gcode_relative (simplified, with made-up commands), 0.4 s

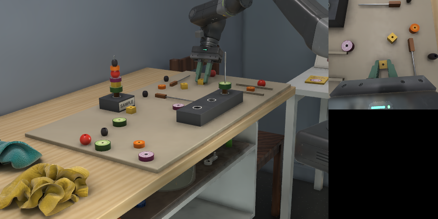R 716 -49 30, -20 46 -87, 92 40 0, 21. Base. Camera -524 1080 461, 75 -58 -31, -62 -79 -3

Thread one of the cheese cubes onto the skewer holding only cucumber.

G91 G1 X-2.2 Y1.1 Z14.8 A0.2 B-0.2 C0.0 S20.4
